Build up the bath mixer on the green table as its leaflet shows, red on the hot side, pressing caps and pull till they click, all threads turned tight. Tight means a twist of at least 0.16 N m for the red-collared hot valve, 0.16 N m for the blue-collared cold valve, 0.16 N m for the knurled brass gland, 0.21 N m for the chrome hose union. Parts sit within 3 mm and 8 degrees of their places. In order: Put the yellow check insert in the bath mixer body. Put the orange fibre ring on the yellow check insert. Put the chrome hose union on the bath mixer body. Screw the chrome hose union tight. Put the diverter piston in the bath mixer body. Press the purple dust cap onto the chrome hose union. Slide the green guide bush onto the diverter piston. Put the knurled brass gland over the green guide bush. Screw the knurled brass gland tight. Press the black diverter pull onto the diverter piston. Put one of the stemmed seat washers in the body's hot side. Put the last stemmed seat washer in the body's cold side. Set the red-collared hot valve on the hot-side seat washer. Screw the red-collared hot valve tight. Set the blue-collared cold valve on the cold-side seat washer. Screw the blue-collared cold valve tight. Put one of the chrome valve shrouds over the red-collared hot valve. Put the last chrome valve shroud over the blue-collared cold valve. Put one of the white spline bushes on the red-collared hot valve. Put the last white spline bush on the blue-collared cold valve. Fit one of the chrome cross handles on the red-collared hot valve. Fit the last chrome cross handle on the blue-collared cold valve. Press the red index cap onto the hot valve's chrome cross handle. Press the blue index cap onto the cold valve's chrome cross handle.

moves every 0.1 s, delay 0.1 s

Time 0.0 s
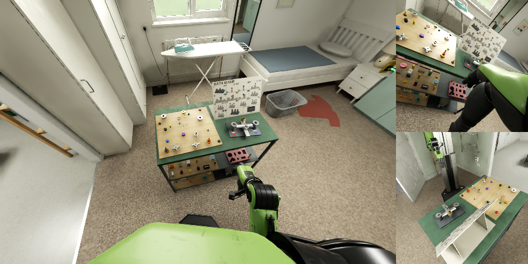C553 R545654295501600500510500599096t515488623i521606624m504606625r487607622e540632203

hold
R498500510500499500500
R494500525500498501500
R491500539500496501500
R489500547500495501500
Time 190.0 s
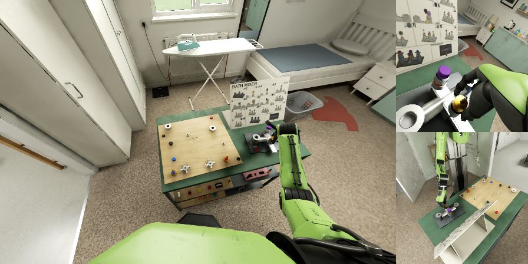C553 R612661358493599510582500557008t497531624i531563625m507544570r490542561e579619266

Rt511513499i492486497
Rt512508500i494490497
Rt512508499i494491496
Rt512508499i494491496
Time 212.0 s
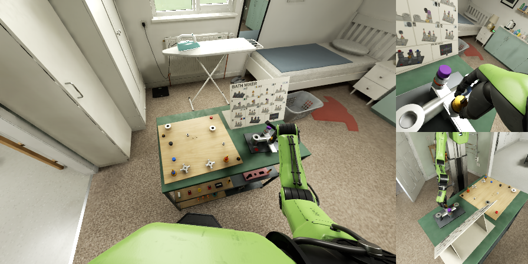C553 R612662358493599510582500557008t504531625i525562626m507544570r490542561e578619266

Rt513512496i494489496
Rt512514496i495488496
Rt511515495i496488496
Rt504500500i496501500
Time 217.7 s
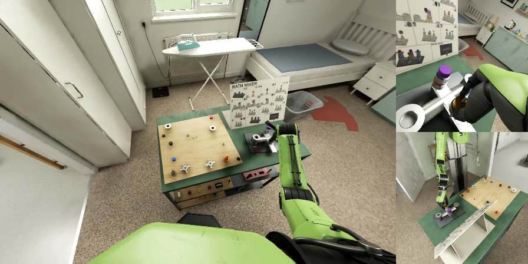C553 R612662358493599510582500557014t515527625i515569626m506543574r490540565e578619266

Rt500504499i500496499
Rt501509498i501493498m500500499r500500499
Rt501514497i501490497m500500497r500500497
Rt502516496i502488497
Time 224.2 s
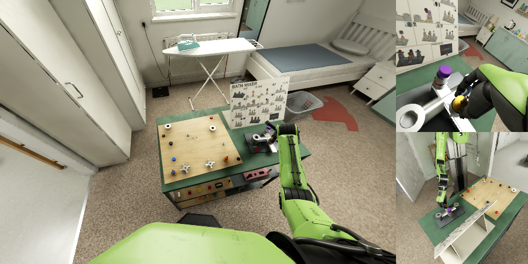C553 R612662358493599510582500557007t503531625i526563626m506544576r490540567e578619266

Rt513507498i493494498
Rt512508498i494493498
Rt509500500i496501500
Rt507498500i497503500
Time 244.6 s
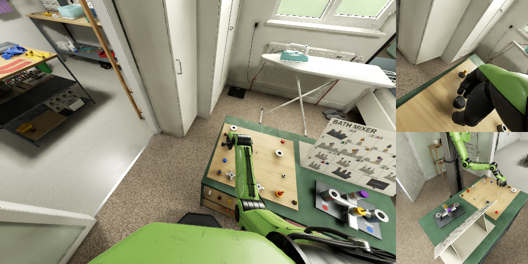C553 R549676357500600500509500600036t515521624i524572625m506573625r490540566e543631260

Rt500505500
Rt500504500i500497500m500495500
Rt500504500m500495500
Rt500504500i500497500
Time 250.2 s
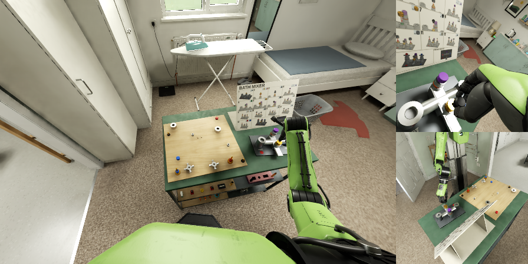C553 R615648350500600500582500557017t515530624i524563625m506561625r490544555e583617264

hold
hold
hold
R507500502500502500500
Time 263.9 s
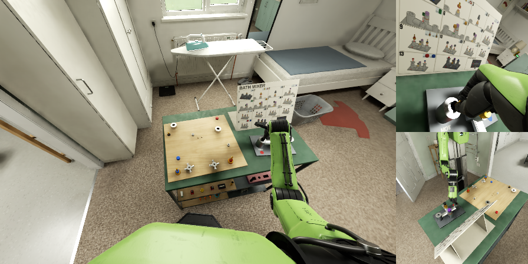C553 R598657359500600500561500579000t515538624i516556625m507545564r490542558e572622267

R500501500
R499503499
R499504499
R499505500500499500500
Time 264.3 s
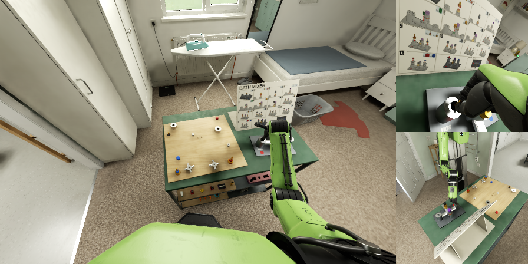C553 R598658358500600500561500579000t515538624i516556625m507545564r490542558e572622267

R500506501
R500507500
R500506500
R499505500
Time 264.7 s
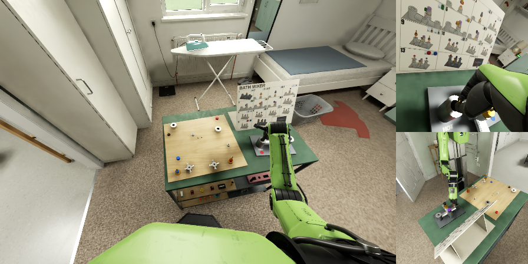C553 R598660358500600500561500579000t515538624i516556625m507545564r490542558e572622266

R499505500500499500500
R500505500
R500503500
hold
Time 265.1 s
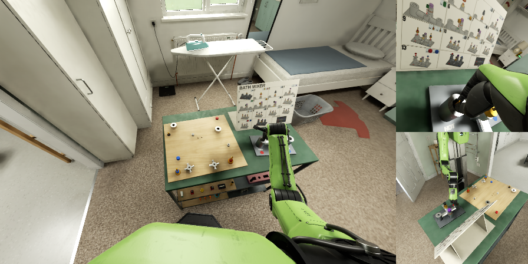C553 R598662358500600500560500580000t515538624i516556625m507545564r490542558e572623266

hold
Rt500503499i500497499
Rt500499500i500499500
Rt500498500i500501500
Rt500497500i500503500
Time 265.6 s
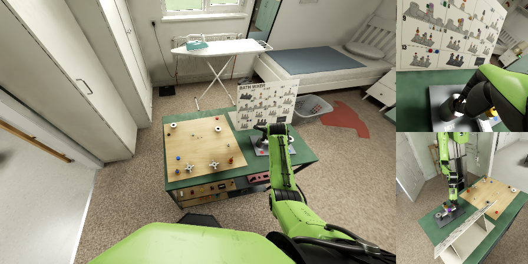C553 R597662358500600500560500580000t515538624i516557625m507545564r490542558e572623266

Rt500496500i499504500
Rt500494500i499506500m500500502r500499502
Rt500493500m500499505r500499505
Rt500496500i499504500m500500504r500499505
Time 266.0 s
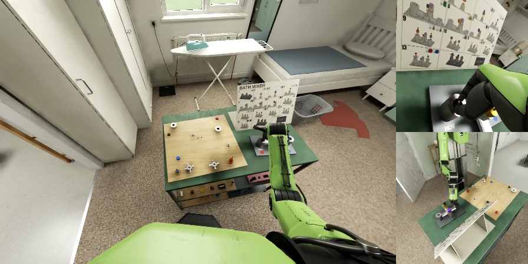C553 R597662358500600500560500580005t515533624i515561625m507545566r490542559e572623266

Rt500499500i499503500m500499506r500499505
Rm500499505r500499504
R500496500
R500489500500501500500
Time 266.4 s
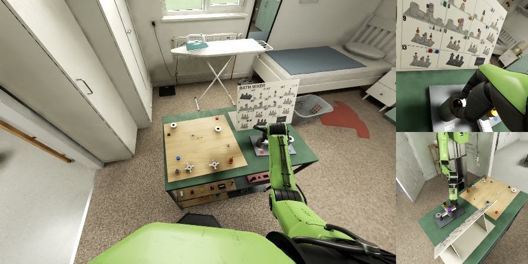C553 R597662358500600500560500580009t515530624i515564625m507544572r490540565e572623266

R500484500i500499500m499500501
R500483500500502500500
R500486500i500498500
hold
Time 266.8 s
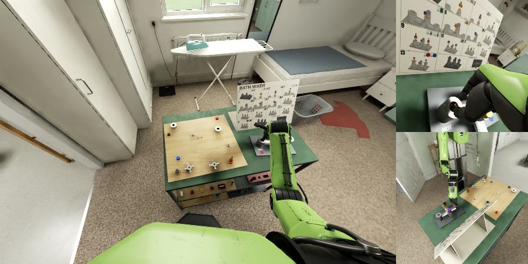C553 R597657358500600500561500579009t515530624i515565625m506543574r490540566e572622267

hold
hold
B500500503
B500500511
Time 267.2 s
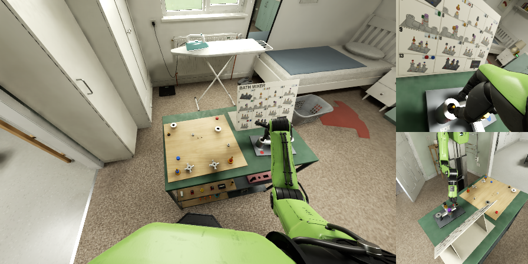C553 R598655358500600500562500579008t515530624i515564625m506543574r490540566e573622267

B500500522
B500500535
R499500501 B500500546
B500500557
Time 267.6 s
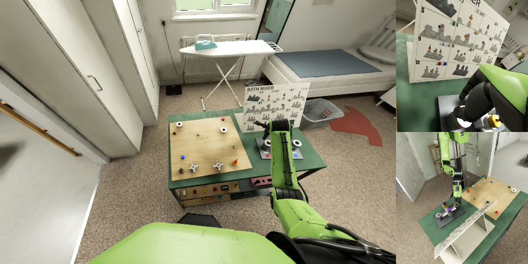C553 R597655358500600500562500579008t515530624i515564625m506543574r490540566e573622266

R499500501 B500500565
B500500572
R499499500 B500500577
R499499500 B500500581
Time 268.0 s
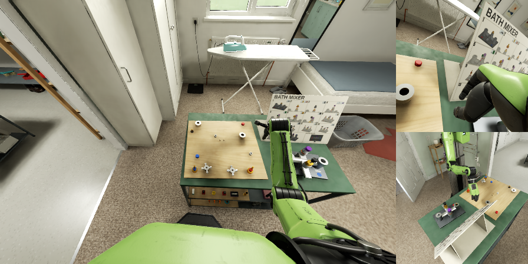C553 R597655359500600500562500579008t515530624i515564625m506543574r490540566e572622267

B500500583
B500500582
B500500580
B500500576
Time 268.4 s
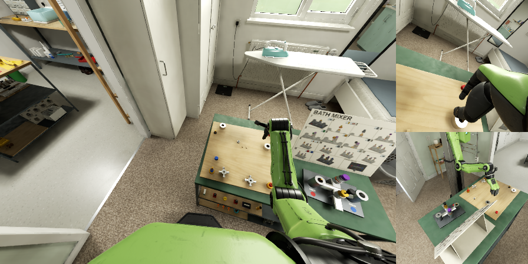C553 R597655359500600500562500579008t515530624i515564625m506543574r490540566e574622265

B500500570
B500500562
B500500553
B500500543
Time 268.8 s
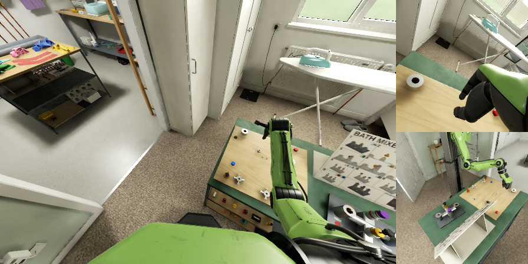C553 R597655359500600500562500579008t515530624i515564625m506543574r490540566e573622266

R500500499 B500500531
R501500499 B500500519
hold
R501500499
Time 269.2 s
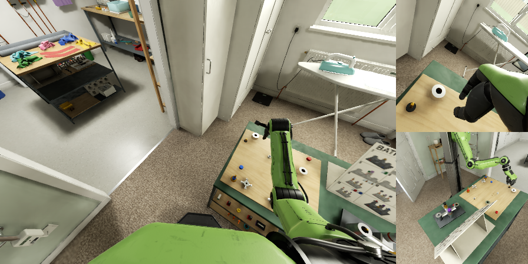C553 R598655358500600500562500579008t515530624i515564625m506543574r490540566e573622267

hold
hold
hold
R498501501500499500500t500499500i500501500
R488507505500495500500
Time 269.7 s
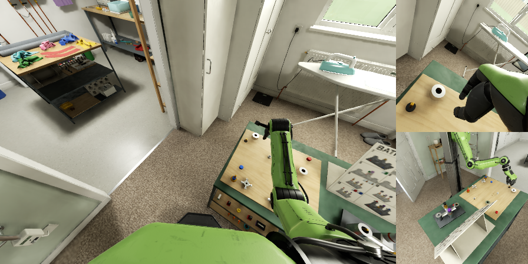C553 R598655358500600500562500579008t515530624i515564625m506543574r490540566e573622267

R476514510500490500500
R466519513500486500500
R462520515500485500500
R466518514500487500500
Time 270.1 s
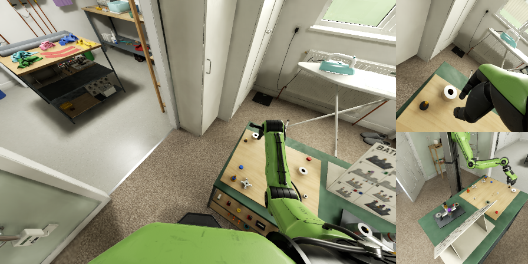C553 R589660362500600500552500586009t515529624i515564625m506543574r490540566e567623268

R473515511501490500500
R484509506
R493503502500498500500
hold
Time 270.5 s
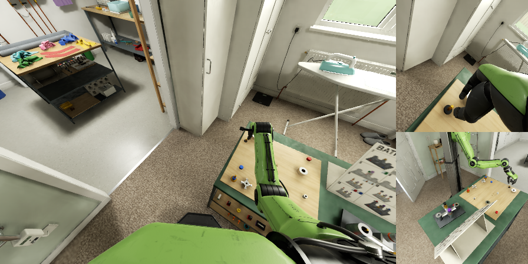C553 R579666366500600500539500592009t515529624i515564625m506543574r490540566e561624270

hold
R500500500
hold
R500505500
R500513500500500500500
R500518500
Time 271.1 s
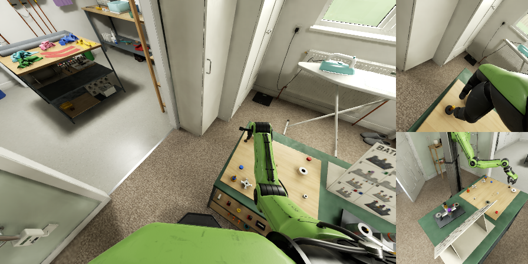C553 R578667366500600500538500592009t515529624i515564625m506543574r490540566e560624271

R500519500500499500500
R500514500
hold
hold
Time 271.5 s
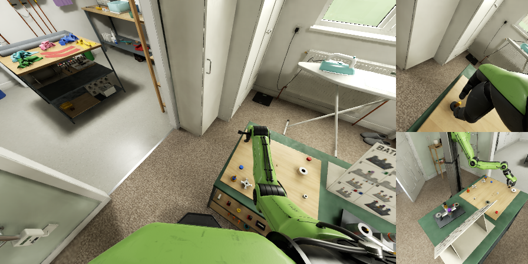C553 R578674366500600500537500593009t515529624i515564625m506543574r490540566e560624271

R500500499
hold
Rt500505500i500496500
hold
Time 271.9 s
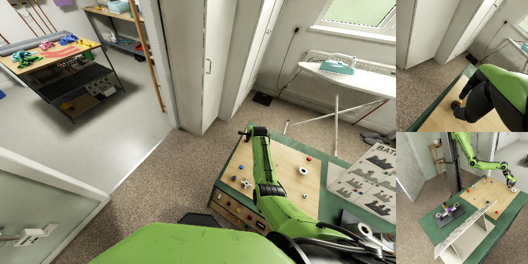C553 R578674366500600500537500593009t515529624i515564625m506543574r490540566e560624270

Rt500505500i500495500
Rt500504500i500495500
Rt500504500i500495500
Rt500504500i501495500
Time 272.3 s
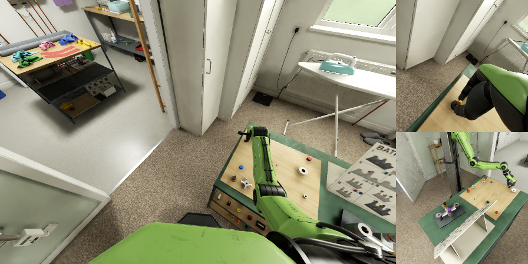C553 R578674366500600500537500593001t515535624i516559626m506543574r490540566e560624270

Rt500504500i501495500
Rt500501499i500498499
Rt501505498i501494498m500500499r500500499
Rt501507497i501493497m501500497r500500497
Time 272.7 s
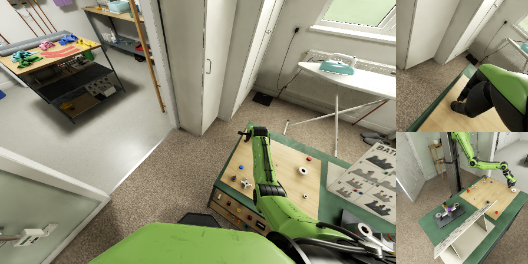C553 R578674366500600500537500593000t515537625i516556626m506543574r490540566e560624271

Rt501508498
Rm500500497r500500497
Rm500500497r500500497
Rm500500497
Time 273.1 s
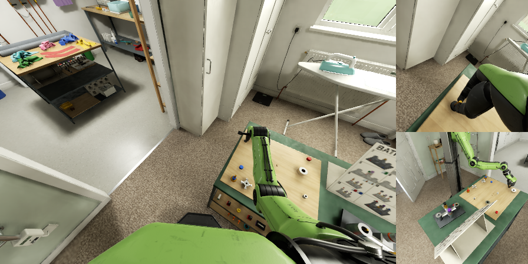C553 R578674366500600500537500593000t515538624i516555625m507543571r490540563e560624270

Ri501493498m500500497r500500497
R501492500500501500500
R502477500500502500500t501506498m500500497r500501498
R512467498500505500500
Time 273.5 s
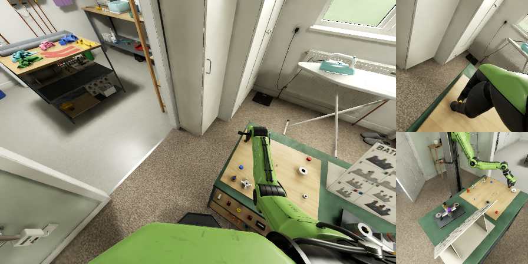C553 R578673366500600500538500593000t515538624i516556626m506544567r490540559e560624270

R527466494500510500500
R540472490500515500500m500501499r500501499
R547478489500517500500
R549483488500518500500
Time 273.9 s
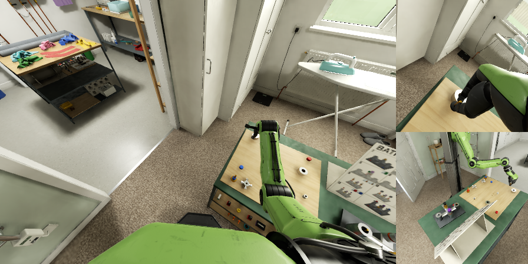C553 R588660364500600500550500587000t515538624i516555626m506544565r490541558e566623270

R550485488500519500500
R550486488500519500500
R549485488500518500500
R549485488499518500500
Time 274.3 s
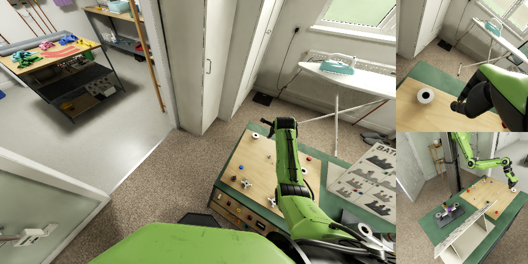C553 R608654359500600500571500571000t515538624i516555626m506545565r490542558e577618269

R550485487499518500500
R547485488500517500500
R540487489500514499500
R528491492500510500500
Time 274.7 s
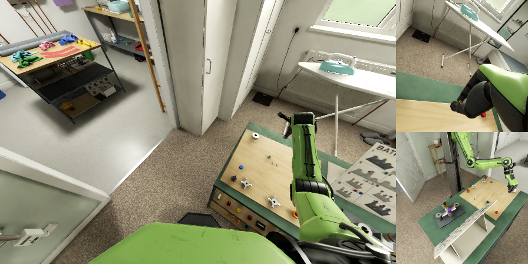C553 R628648354500600500586500550000t515538624i516555626m506545565r490542558e586611271

R513496495
hold
hold
hold
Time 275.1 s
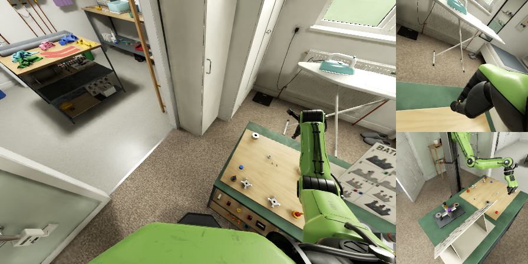C553 R635646352500600500591500542000t515538624i516555626m506545565r490542558e589608271

B500500497
B500500489
B500500475
R501499499 B500500461
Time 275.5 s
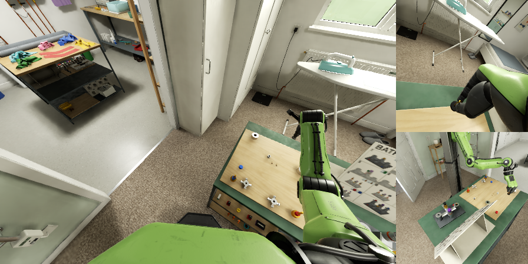C553 R635646352500600500590500543000t515538624i516555626m506545565r490542558e590608271

B500500448
R501500499500500500500 B500500438
B500500430
R500500499 B500500425
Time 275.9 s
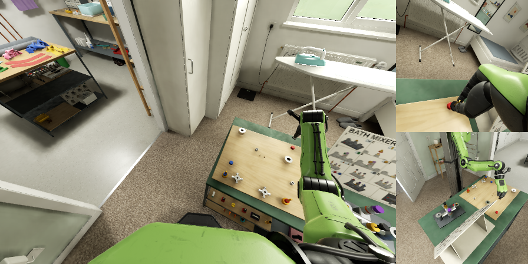C553 R635646352500600500591500542000t515538624i516555626m506545565r490542558e590608271

B500500422
B500500420
B500500421
B500500425
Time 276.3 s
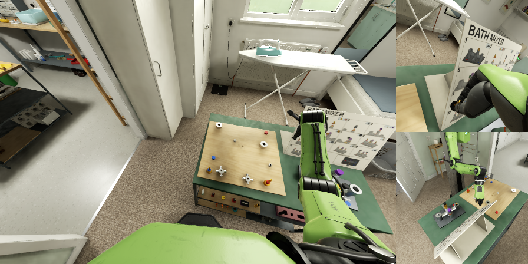C553 R635646352500600499591500542000t515538624i516555626m506545565r490542558e590608271

B500500432
B500500441
B500500451
B500500463
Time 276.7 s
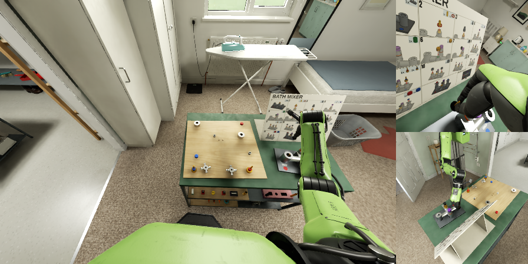C553 R635646352500600500591500542000t515538624i516555626m506545565r490542558e590608271

R499500501 B500500477
B500500490
R498499501
hold
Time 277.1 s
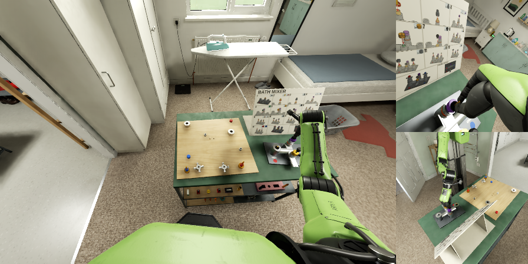C553 R635646352500600500590500543000t515538624i516555626m506545565r490542558e589608271

hold
hold
R510499495500504500500
R520499490500508500500
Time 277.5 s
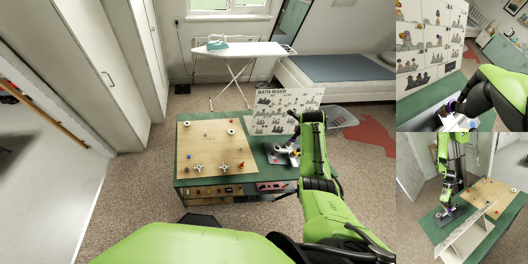C553 R635646352500600500590500543000t515538624i516555626m506545565r490542558e590608271

R530505485500511500500
R534512482500512500500
R537517480500511500500
R535519481500509499500
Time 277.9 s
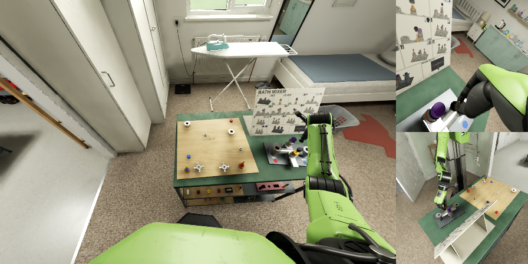C553 R647649345500600500596501528000t515538624i516555626m506545565r490542558e594605270

R526519486500506499500
R515517491
R506511496
R502504498
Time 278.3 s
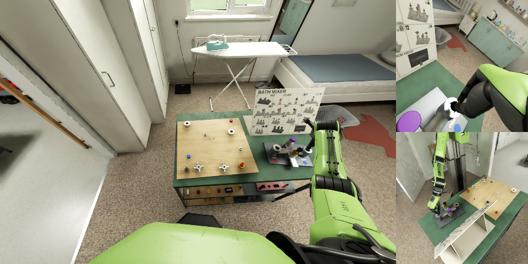C553 R656656341500600500598501521000t515538624i516555626m506545565r490542558e596603270

hold
hold
hold
R500500500500500500500
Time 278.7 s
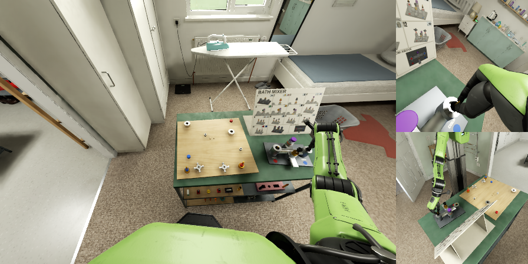C553 R657657340500600500598500521000t515538624i516555626m506545565r490542558e596603270

R500502501500499500500
R501503501
R500505501500499500500
R500505501500499500500
R500506500500498500500
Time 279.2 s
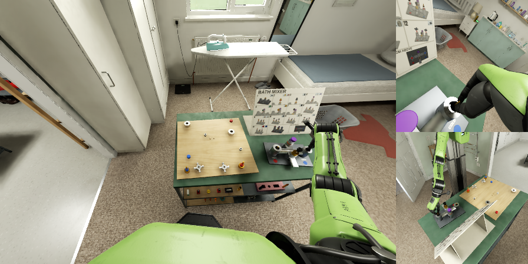C553 R657658340500600500597500522000t515538624i516555626m506545565r490542558e596603271

R500506500
R499506500500499500500
R499506500500499500500
R500505500500499500500
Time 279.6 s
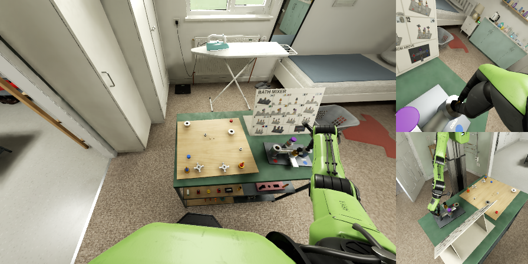C553 R657661341500600500597500524000t515538624i516555626m506545565r490542558e595603271

R500504500500499500500
hold
hold
hold
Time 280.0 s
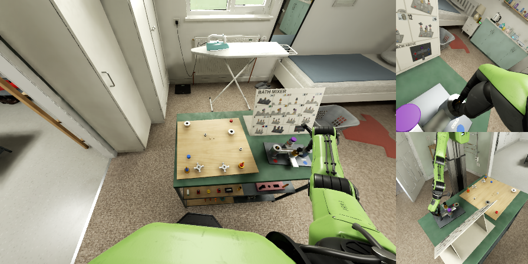C553 R657662341500600500597500525000t515538624i516555626m506545565r490542558e595603271

Rt500503499i500497499
Rt499500500i500499500
Rt500498500i500502500
Rt500497500i500503500
Rt500496500i499504500
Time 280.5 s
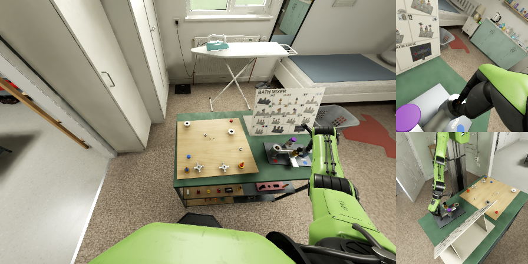C553 R657662341500600500597500525000t515536624i516556626m506545565r490542558e595603271

Rt500494500i499507500m500500502r500499502
Rt500496500i499508500r500499505
Ri499508500m500498505r500499506
Rt500499500i499506500m500498505r500499505
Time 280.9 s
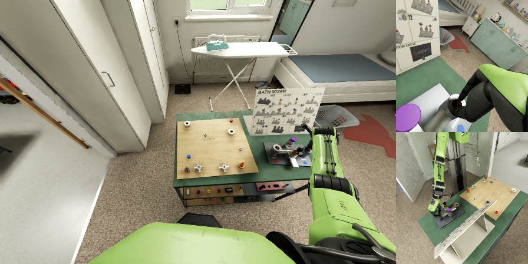C553 R657662341500600500597500525008t515531624i515563625m507545567r490541561e595603271

Rm500500503r500500504
R500497500m500500502
R500490500500502500500i500501500m500500502
R500483500500503500500i500498500m500500502
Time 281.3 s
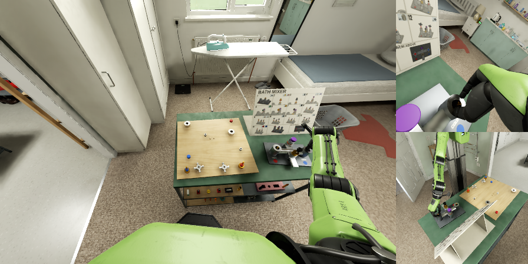C553 R657661341500600500597500525010t515530624i515567625m507543571r490541566e595603271

R499481500500504500500i500497500m500500502
R499486500i500497500m499501502
R500493500
hold
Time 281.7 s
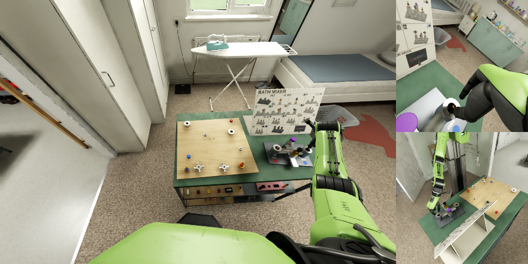C553 R657655341500600500598500521009t515530624i515564625m506544574r490541566e596603270

Ri500499500
hold
hold
R499483500500503500500t500495500i500504500
R495467499500506500500t500488500i500511500
